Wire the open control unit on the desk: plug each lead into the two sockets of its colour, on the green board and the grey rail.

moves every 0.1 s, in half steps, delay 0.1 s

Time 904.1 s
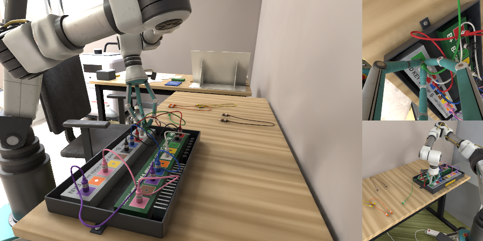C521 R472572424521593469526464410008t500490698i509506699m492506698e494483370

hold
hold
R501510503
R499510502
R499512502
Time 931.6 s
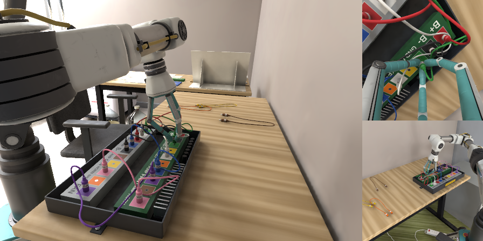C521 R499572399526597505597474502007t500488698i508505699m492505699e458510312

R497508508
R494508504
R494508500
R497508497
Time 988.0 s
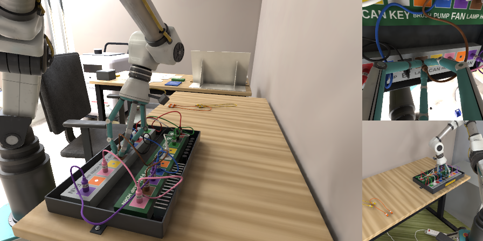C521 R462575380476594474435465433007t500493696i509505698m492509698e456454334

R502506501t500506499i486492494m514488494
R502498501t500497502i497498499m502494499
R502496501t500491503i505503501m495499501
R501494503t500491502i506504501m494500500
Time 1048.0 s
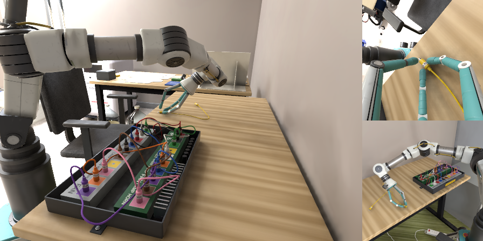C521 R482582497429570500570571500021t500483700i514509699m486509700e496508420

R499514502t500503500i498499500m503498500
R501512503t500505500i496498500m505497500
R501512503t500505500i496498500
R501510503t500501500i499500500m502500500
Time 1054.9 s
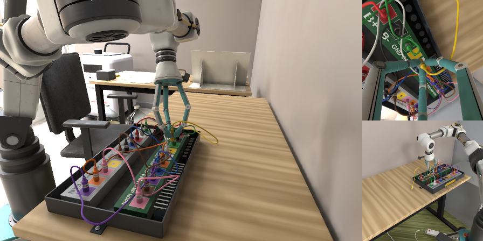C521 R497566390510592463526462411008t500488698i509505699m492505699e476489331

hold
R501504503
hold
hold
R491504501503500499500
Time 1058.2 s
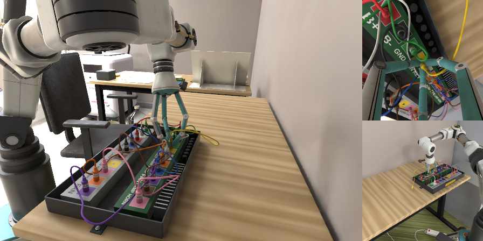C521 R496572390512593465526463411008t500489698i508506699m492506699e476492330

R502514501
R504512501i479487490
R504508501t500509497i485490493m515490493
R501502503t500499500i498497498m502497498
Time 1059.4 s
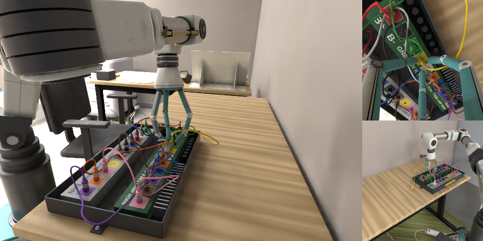C521 R496569390504599488528488405025t500482700i516509700m482509700e466500318

R503492499519500507500
R502498501m501501500
hold
Rm501500500
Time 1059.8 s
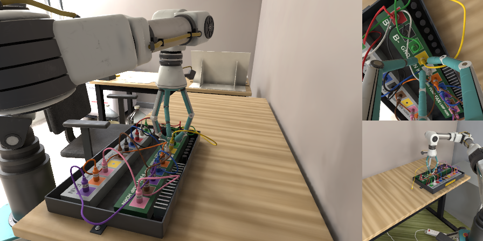C521 R496567390500600500528500404024t500482700i516509699m483510699e459507312

Rm501500500
hold
R504502506m501500500
R508502507t500502500i498499500m502499500
R508502507t500505500i496498500m504498500
R507502505t500505500i496498500m504498500
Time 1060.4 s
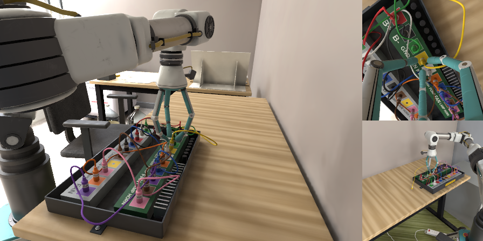C521 R497567390500600500528500404022t500482699i515509699m485509699e459507312

Rt500505500i496498500m504498500
Rt500505500i496498500m504497500
Rt500501500i499499500m501499500
Rt500505498i494496498m506496498
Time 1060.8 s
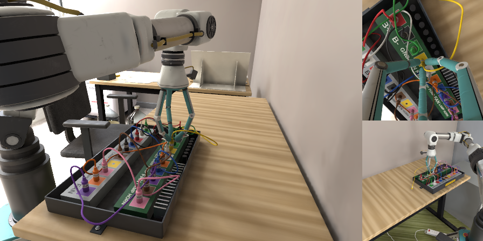C521 R497567390500600500528500404010t500489700i510506699m490506699e460507313

Rt500509497i488493496m511493496
Rt500511496i486492494m514492494
hold
hold
Rm512494495
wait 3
R499504502
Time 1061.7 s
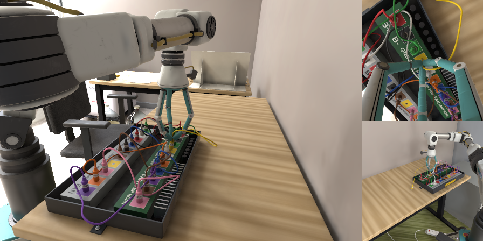C521 R497567390500600500528500404001t500494698i506503698m493503698e460507313

R497508503
R497510503
R497512503
R497514501
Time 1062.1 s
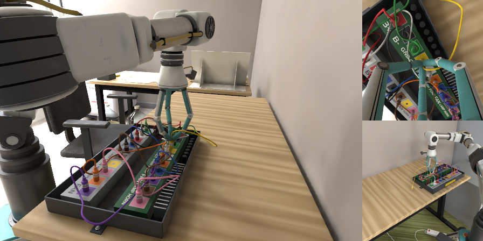C521 R497567390501600500528500404001t500494698i506503698m493503698e459507313

R497516501499500502500
R499518502
R499520502
R502522501
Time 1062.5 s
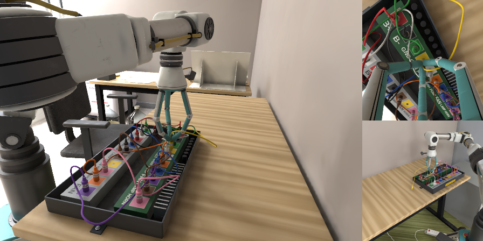C521 R496568391500600500528500404001t500494698i507503698m493503698e459507312

R502524501
R502524501
R500524500
R500520500
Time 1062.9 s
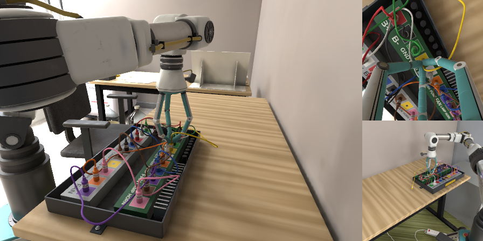C521 R496570390500600500528500404001t500495697i507502698m493503697e459507312

R499522502
R501526503
R502528501
R502530501t500506498i489496497m511494497
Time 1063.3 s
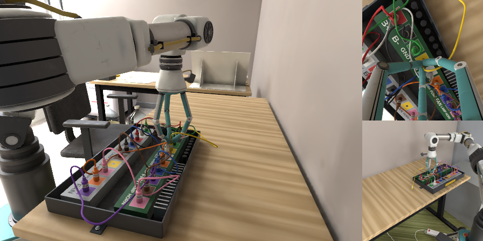C521 R496570390500600500528500404001t500495697i507502697m493504697e459507312

R502532501t500503500i493498499m507496499
R502532501
hold
hold
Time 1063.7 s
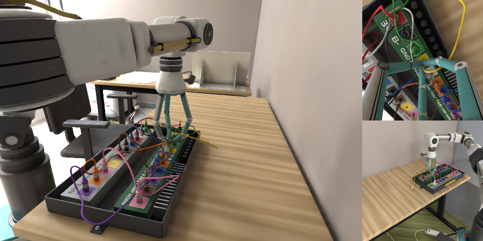C521 R496571391500600500528500404002t500495697i508503698m491504698e459507312

hold
R502530501
R502534501
hold
R503530499
R502518501t500499501i496499500m505498500
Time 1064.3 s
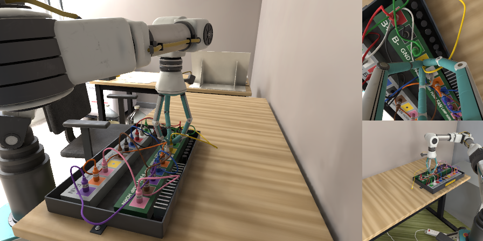C521 R496571391501600500528500404002t500495697i508503698m491504698e459507312

R501504503t500492501i502503501m499502501
R501500503t500488502i507505502m494504502
R499498502t500489502i508506502m494505502
R499490502t500495501i507505501m494505501
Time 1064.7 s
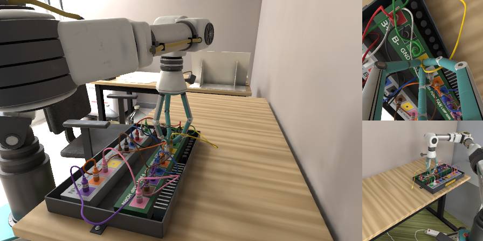C521 R496570391500600500528500404011t500487699i510505698m489505698e460507313

R499478504i502502500m496503501
R500460511504500501500
R504446520508502501500
R506440542518504502500m501500500
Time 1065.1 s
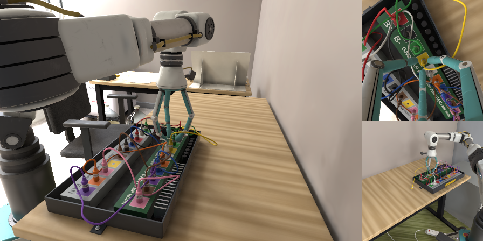C521 R496567391500600501528501404024t500483700i516509699m483510700e460507313

R508446568530508504500m502499499
R511468597544510507500
R512488617554514510500
R515508628559514512500
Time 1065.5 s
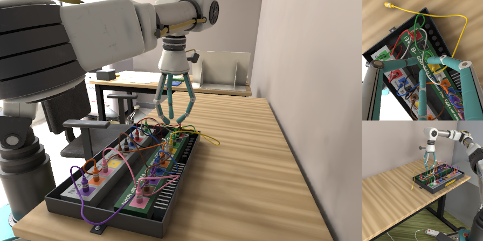C521 R497556403498598518523518404023t500483700i516509699m485509699e461505314

R516518631561514513500
R514526617556514511500
R512526599547512510500
R508524573533508507500
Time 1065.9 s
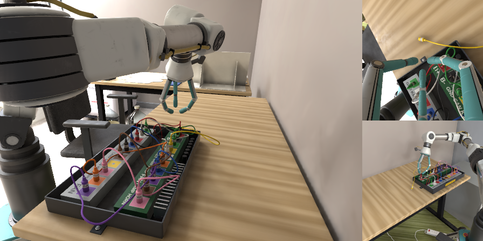C521 R499557427494586551513552415023t500482700i516509699m485509699e462507315

R507522547521504505500
R504514525512502502500
hold
hold
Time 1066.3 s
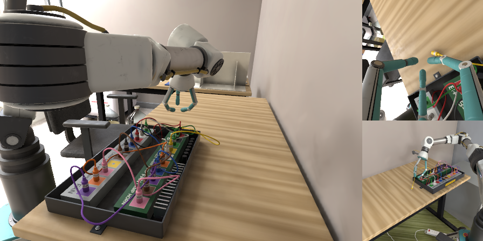C521 R500560438493576564508565424023t500482700i516509699m485509699e463508315

hold
hold
hold
R499506504e489498488
hold
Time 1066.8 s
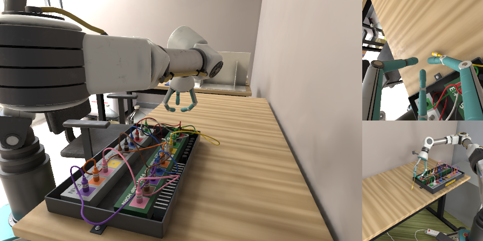C521 R500560438493575565508566425023t500482700i516509699m485509699e463508315

hold
hold
hold
hold
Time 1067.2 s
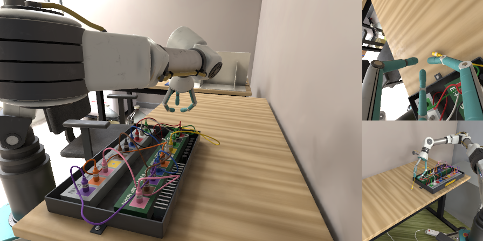C521 R500560439493575565508566425023t500482700i516509699m485509699e463507315

R504508506496496499500
R507516511491490497500
R512532521484482492500
R513544530476474490500
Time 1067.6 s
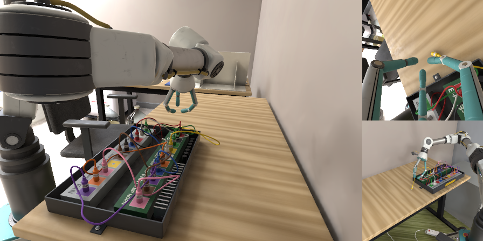C521 R501562439491578562512563423023t500482700i516509699m485509699e465506317

R517556538470466489500
R520562541465460490500
R519564536469464491500
R514560528477472494500e546474569
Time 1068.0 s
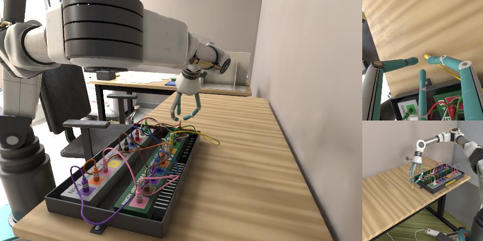C521 R503572444485588544532547418023t500482700i516509699m485509699e477499330

R509552518486482497500e526490541
R505540510492490499500e513508517
R502532505e503518499
R501520503t500503500i498499500m502499500e497518490
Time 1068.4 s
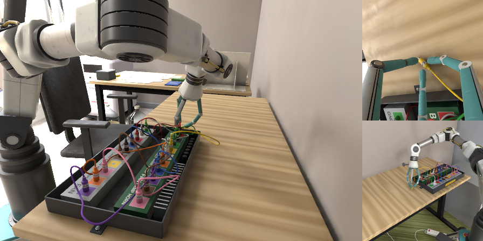C521 R504581446482592534542539418023t500482700i516509699m485509699e485496342

R501510503t500505500i496497500m504498500e494510487
Rt500505500e494508487
Rt500504500i496498500m504498500
Rt500503499i497499499m502498499
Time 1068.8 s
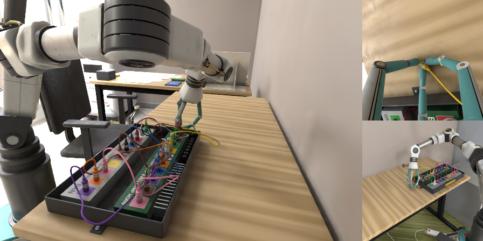C521 R505583447482592534542539418015t500487700i512507700m488507699e486499342

Rt500505497i494497497m506496497
Rt500505498
Rt500505499i493496498m507497498
hold
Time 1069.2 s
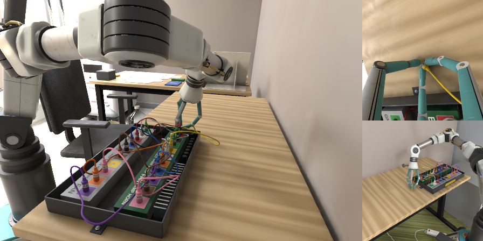C521 R504583447482592534542539418011t500489698i511506699m489506698e486499342

R502500501m507498498
R502496501i493497498
R501490503
R499482502
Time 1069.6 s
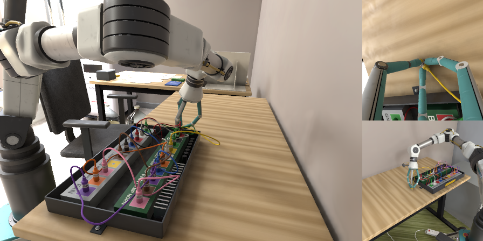C521 R505582446482592534542539418010t500491699i511506699m489506699e486499342

R499470502496508499500t500502499i492497497m508497497
R499458497493516495500i492498497
R498450495487532494500m508498498
R497448490482548490500
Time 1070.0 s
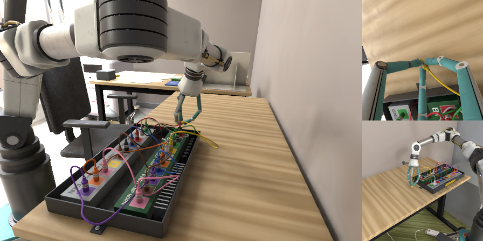C521 R505576446486593533538536415010t500491698i511506699m489506699e485497341

R498454489479564486500e481450487
R496464486480576485500e481446493
R495476485483582481500t500501500e485452499
R495488483487584476500i492498498e494470506
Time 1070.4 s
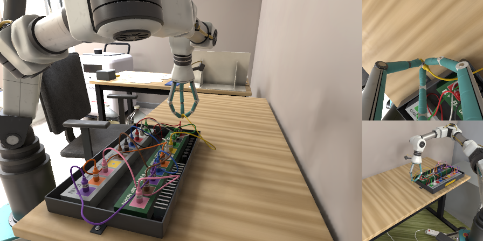C521 R505567442506597524502524403010t500491698i511506699m489507699e483488341

R495496483492584474500
R497500484497584471500
R495502483505584468500m509498497
R495504485510582465500
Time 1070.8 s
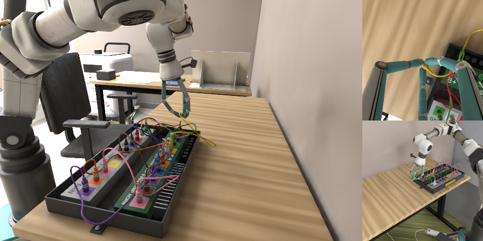C521 R506566438531595510457523413010t500491699i511506699m489506699e483482344

R495506485515580463500i491499497e509464546
R497506484518578460500t500501500m508498497e516468558
R497506484523574457500e517470565
R495508483528572457500
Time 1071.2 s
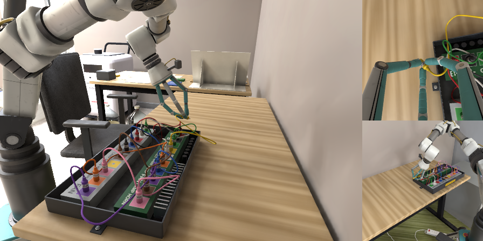C521 R506566434555584498429545445010t500491699i511506699m489507699e485476354

R495510483533568454500
R497512484536564451500e526498600
R499516485535554453500e527508598
R498518487534546457500e524522589
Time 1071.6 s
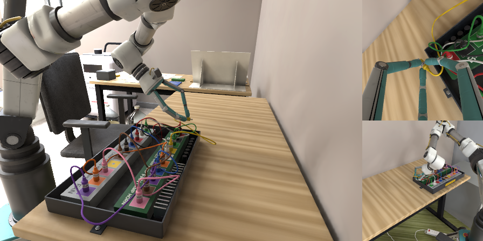C521 R507566429574566486432572487010t500491699i511506699m489507699e490474370

R500518489526534467500
R500518494518522479500
R501520498508512488500t500504499i493496498m507496498
R500524500
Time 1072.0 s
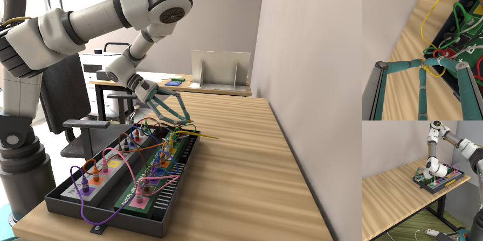C521 R507568427582554480447584511010t500491699i511506699m489507699e494479384

R499528502
R501528503
R501526503t500501499i495498498m505497498
R501522503t500497500i498500499m502499499
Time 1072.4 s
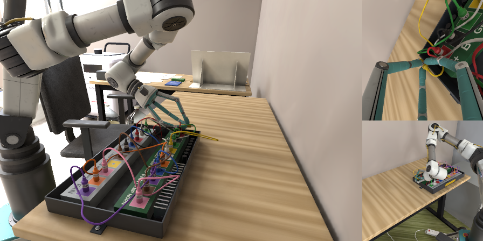C521 R507572427582553479449585513009t500492699i511505699m489506699e496483387

R501518503t500495501i500502500m500501500
R501514503t500496501i501503500
R501510503i500504501
Rt500503500m500501500
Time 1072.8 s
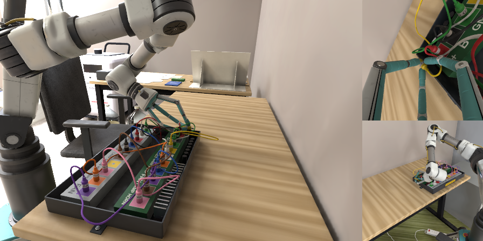C521 R507575427582553479449585513013t500487699i512504699m488506699e497485388

Rt500501500i499502500m501500500
Rt500505498i493499498m506497498
R501506503t500506498i492498498m508496498
hold
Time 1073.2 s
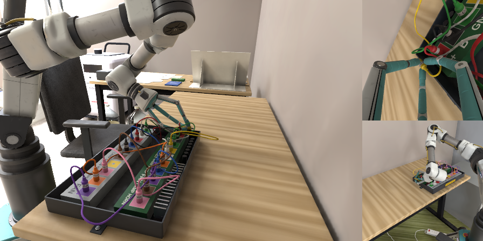C521 R507575427582553479449585513010t500488699i510503699m489506699e497485389

Ri493499498
hold
Rt500506498
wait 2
R501506503502498501500t500505499i494499498
R499508502t500502499i497501499m503499499
Rt500499500i501504500m500501500
Rt500499500i502505500m499501500
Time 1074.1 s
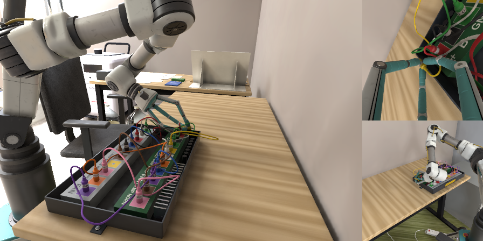C521 R507575427583553480449585513011t500487699i510502699m489505699e497485388

Ri502505501m499502500
Rt500504499i495501499m505497498
Rt500506498i492499498m508496497
hold
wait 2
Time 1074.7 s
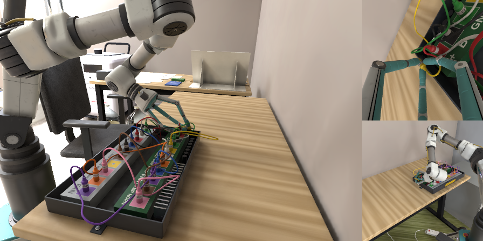C521 R507575427583553480449585513011t500486699i510503698m490506699e497486388

hold
R501496503t500510497i488496496m512493496
R500484500499500502500t500513496i484494494m516491494e492480487
R496460494502500507500t500514495i483493493m517490493e484458456
R489438483502500511500t500513495i482492493m518489492e477442420
R478416467505500523500t500514495i481491492m519488491e454434365
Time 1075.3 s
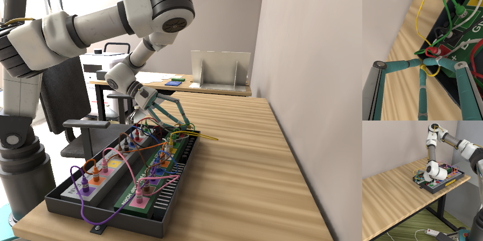C521 R507572427582554480447584513009t500489698i509503698m491506699e496482386

R467404450507502534500t500515494i479490491m521487490e435446316
R453402433511502546500e409474269
R442414418513500555500
R436438410516498563500
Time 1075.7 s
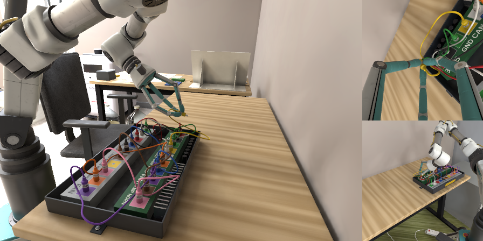C521 R500556418570570482433572517008t500490698i509503698m491507699e485473357

R432460404517498567500
R428480397517500572500e392664335
R424492391517500574500e390666373
R425500387516500575500
